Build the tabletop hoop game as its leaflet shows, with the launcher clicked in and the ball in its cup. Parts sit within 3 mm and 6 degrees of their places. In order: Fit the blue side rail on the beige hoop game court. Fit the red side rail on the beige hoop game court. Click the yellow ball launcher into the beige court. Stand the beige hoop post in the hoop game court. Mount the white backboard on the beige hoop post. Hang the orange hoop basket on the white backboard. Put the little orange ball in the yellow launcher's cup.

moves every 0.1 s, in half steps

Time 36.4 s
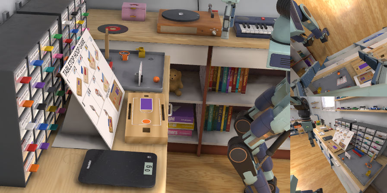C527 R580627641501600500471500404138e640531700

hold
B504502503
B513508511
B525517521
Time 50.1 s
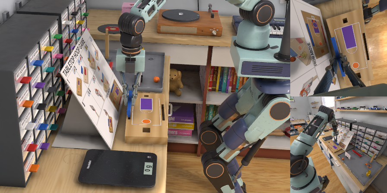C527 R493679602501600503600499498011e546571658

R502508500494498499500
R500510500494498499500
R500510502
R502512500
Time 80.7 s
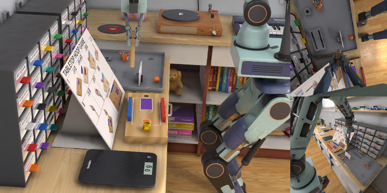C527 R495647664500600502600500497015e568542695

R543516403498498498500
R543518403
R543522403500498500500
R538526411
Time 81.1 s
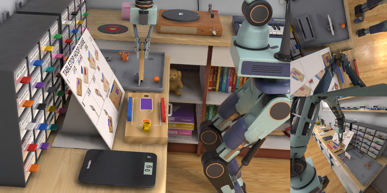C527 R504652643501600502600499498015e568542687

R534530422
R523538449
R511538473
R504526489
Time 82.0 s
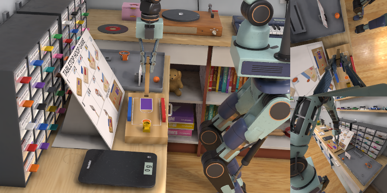C527 R508660633501600502600499498015e565545681

R500510500
R500512500498500500500
R500510500498500500500
R500510500
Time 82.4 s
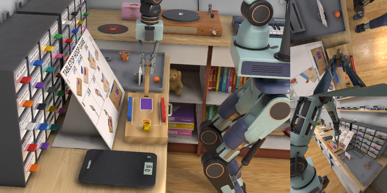C527 R508662633500600500600500499015e564545682

R500510500
R500510500
R500510500
R500510500
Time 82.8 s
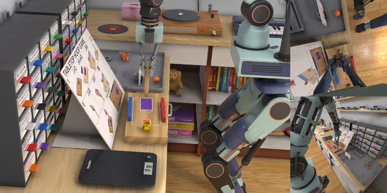C527 R508664633500600500600500499015e563546681

R500510500
R500510500
R500510500
R500510500
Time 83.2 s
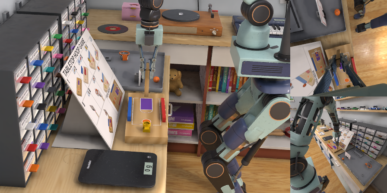C527 R508666633500600500600500499015e562546681

hold
hold
R500502500500500500521
hold
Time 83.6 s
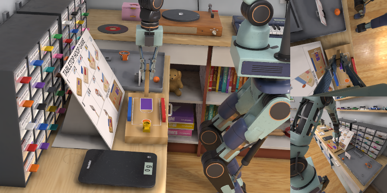C527 R508667633500600500600500499015e562547681

hold
hold
hold
hold
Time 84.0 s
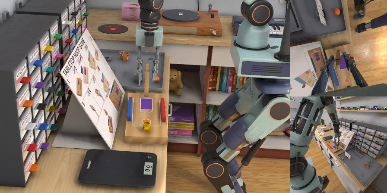C527 R508667633500600500600500499036e562547681

hold
hold
hold
hold
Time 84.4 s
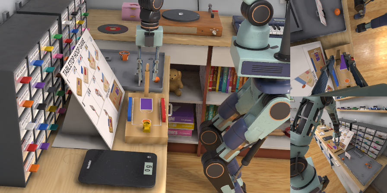C527 R508667633500600500600500499036e562547681

hold
hold
hold
hold
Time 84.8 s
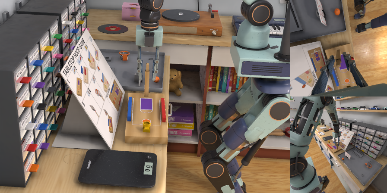C527 R508667633500600500600500499036e562547681

hold
hold
hold
hold
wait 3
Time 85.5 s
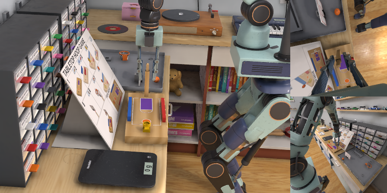C527 R508667633500600500600500499036e562547681

R500468500
R500436500
R498412502
R498414513
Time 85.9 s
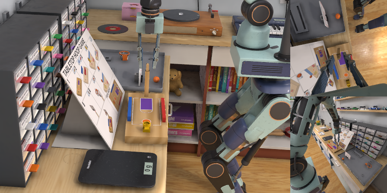C527 R508653633500600500600500499036e567543682

R494448546
R490486579500502498496
R486510598500504498500
R485520596500504500500
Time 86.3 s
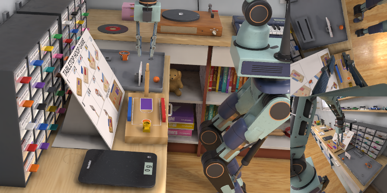C527 R506650650500600500600500498032e573539689

R489526594502504500500
R489528594502504500500
R489534592500504500500
R488540588
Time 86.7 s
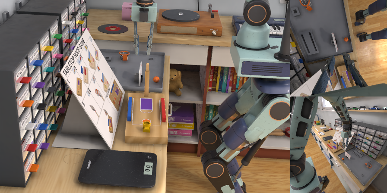C527 R503657671500600499600500495032e573539696

R489548573502502500500
R492554554502502502500
R495552529
R500544512
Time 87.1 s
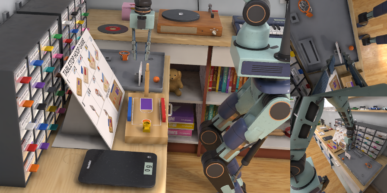C527 R502668681500600500600500494032e568542700

R500526502
R500508500
hold
hold
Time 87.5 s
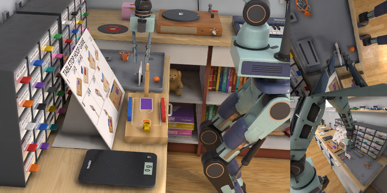C527 R502670681500600500600500494032e566544700

R500522500
R500544500
R500546500500502498500
R500532500500502500468
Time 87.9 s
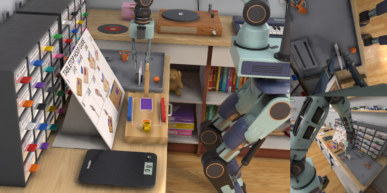C527 R502678681501600500600499493032e562546700

R500520502
R500512500
hold
hold
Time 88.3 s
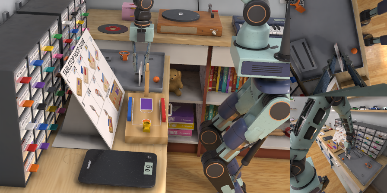C527 R502680681500600500600500493019e561548700

hold
hold
hold
hold
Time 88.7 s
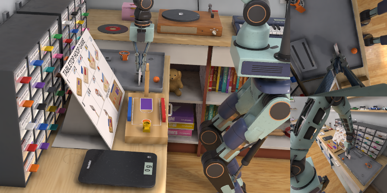C527 R502680681500600500600500493004e561548700

R500468500
R502436498500502500500
R504412487500518500500
R503406471500536498500
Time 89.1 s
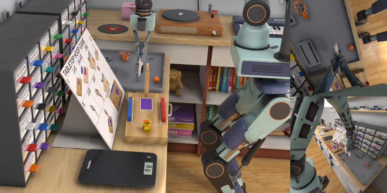C527 R502666679500600500599500483004e568543699

R505412452500550498500
R507426440500560500500
R508438433500562500500
R508446433498562498500
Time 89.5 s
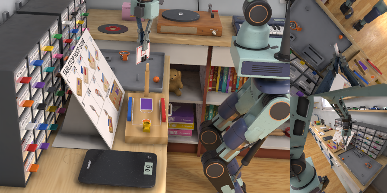C527 R504650666500600500582500443004e576538692

R506450434498562498500
R506454436500562500500
R508454433500562500500
R510454431500562500500
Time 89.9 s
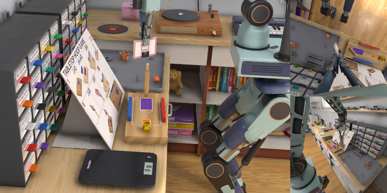C527 R505640651501600500547500412004e579536686

R508454425498562498500
R509458419500560498500
R510472421500554500500
R509492429500542500500
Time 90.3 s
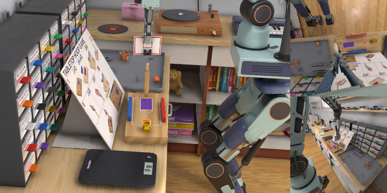C527 R507632634501600500508500400004e579537679

R506516454498526500500
R501534482498512500500
R500526498
hold
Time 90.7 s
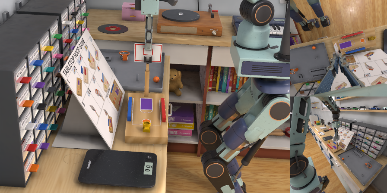C527 R508637630501600500499500400004e577538676

hold
hold
R500502500
R500508498
R502510498
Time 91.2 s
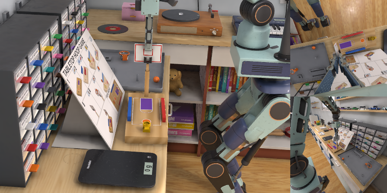C527 R508638630501600500499500400004e576538676

R502510498
R500510500
R500512500
R500510500
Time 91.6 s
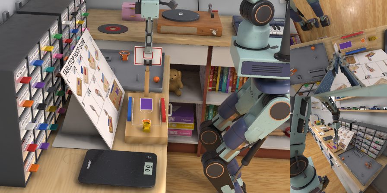C527 R508640630501600500499500400004e576539676

R500510500
R500510500
R500510500
R500510500
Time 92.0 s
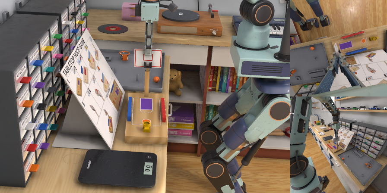C527 R508642630501600500499500400004e575539675

R500510500
R500510500
R500510500
R500510500
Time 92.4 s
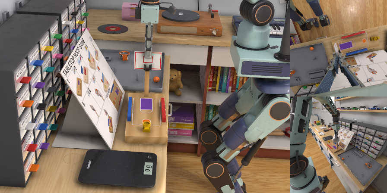C527 R508645630501600500499500400004e574540675

R500510500
R500510500
R500508500
R500504500
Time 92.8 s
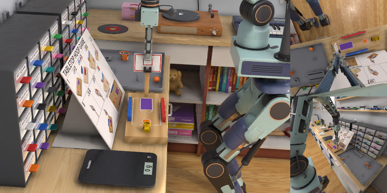C527 R508647630501600500499500400004e573540675

hold
hold
R500500500500500500528
hold
hold
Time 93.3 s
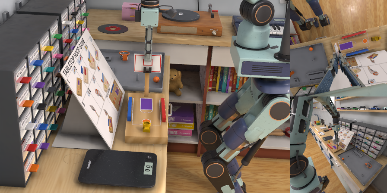C527 R508647630501600500499500400012e573540675

hold
hold
hold
hold
hold
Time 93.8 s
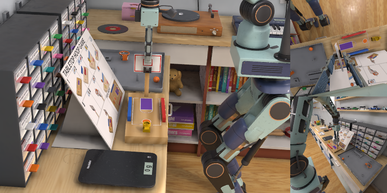C527 R508647630501600500499500400034e573540675

R500466500
R497434507500502500500
R490432547500512500500
R480454589502524500538
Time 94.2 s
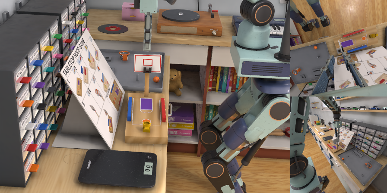C527 R506636636501600500493500400034e577538677

R474478615500534498500
R472498625500540498500
R471516629502542500500
R471526627502544500500
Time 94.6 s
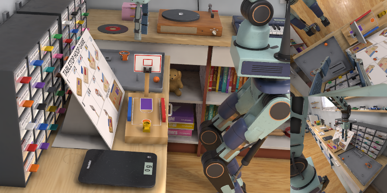C527 R500636663501600499464500407072e580536684

R470534626502548500500e482508534
R470538626502550500500
R472542623502550502500
R473544619500550502500
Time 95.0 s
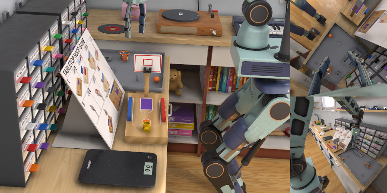C527 R494644690501600499432500427072e575538691

R473546617500550502500
R474548621502550502500
R473550617502548502500
R473554617502546502500
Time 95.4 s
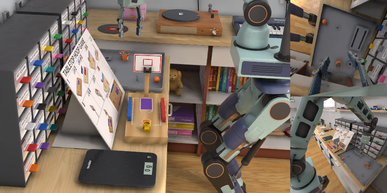C527 R488655716501600499410500457072e566544698

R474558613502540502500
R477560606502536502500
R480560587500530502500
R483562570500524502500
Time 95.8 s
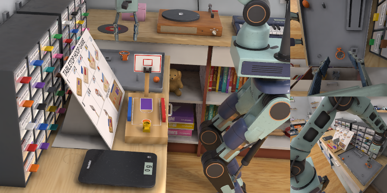C527 R484668737501600499402500481072e555554707

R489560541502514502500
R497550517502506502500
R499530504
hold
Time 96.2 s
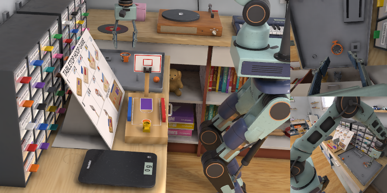C527 R483677741500600500401500486072e550560710

hold
hold
hold
R506494477
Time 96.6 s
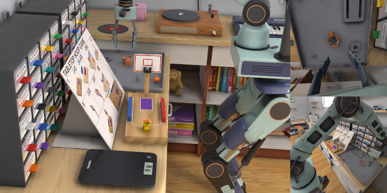C527 R483677741500600500401500486072e550560710

R514488453500502500500
R515486440500504500500
R514492443
R510506455
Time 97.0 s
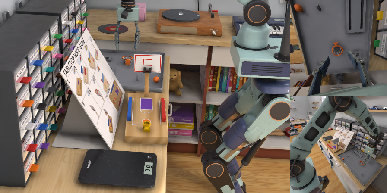C527 R486675729500600500401500488072e553555704

R507516472
R504514487
hold
hold
hold
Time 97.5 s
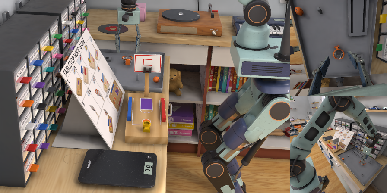C527 R487677726500600500401500488072e553555702

R498520500500502500500
R500538500
R500542502
R500530502500500500460
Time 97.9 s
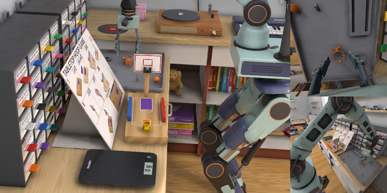C527 R487683726500600500401500488072e551558703

R500520500500500500460
R500510498500500500460
R500504500500500500460
R500500500500500500460
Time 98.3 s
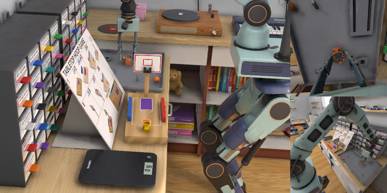C527 R487686726500600500401500488048e549559703

R500502500500500500490
R500502500500500500490
R500502500500500500490
hold
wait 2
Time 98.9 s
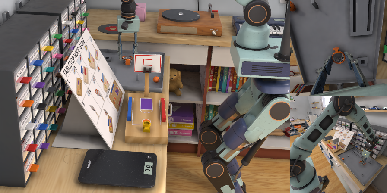C527 R487686726500600500401500488048e549559703

R500468500
R500432498500498500500
R504402487500482500500
R507394470500462500500
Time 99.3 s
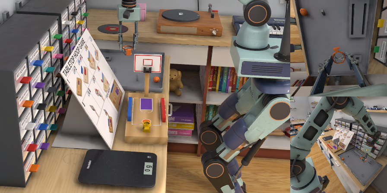C527 R487671724500600500402500479048e555553702

R510402443500446498500
R514414422500438498500
R516432412502436498500
R518444409502434498500
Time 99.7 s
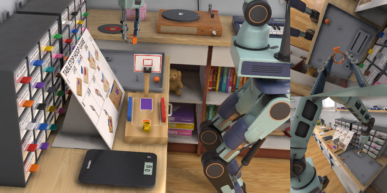C527 R490653707500600501422501437048e567543697

R516454412500436498500
R516458414500436498500
R516462414500434498500
R515464414500434498500
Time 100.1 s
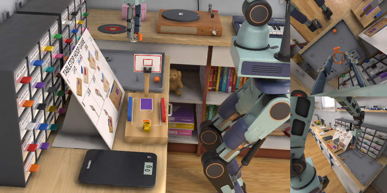C527 R494644688500600501462501408048e574539692

R513468416500434498500
R515470418502436498500
R515470416502434498500
R517470416500434498500
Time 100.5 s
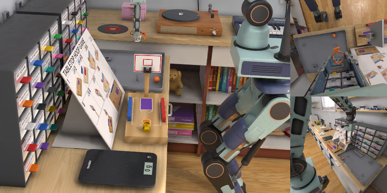C527 R497637670500600503511502401048e577537689

R515472416500436498500
R515474416500436498500
R516476414500436498500
R516478414500436498500
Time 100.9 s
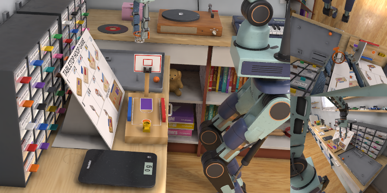C527 R501631652500600503556502417048e578537685

R516478410500436498500
R517482405502434498500e479512484
R518490401502436498500
R519500397500436498500
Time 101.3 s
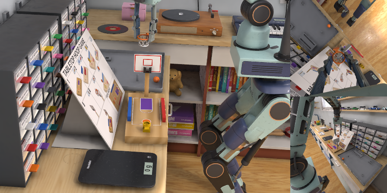C527 R504628631501600504589501455048e573539681

R519522397500436498500
R519548407500442498500
R513570441500452498500
R506576477498464498500
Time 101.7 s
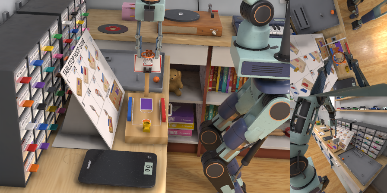C527 R508639614501600505600500494048e566545673

R501566506498480500500
R501550516498494500500
R500526512
hold
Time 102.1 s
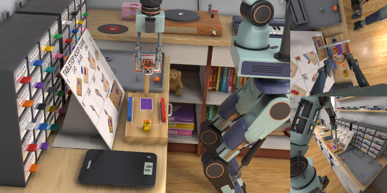C527 R508648616500600503600500499048e563547674

hold
hold
R501500504
R499502508
R500502510
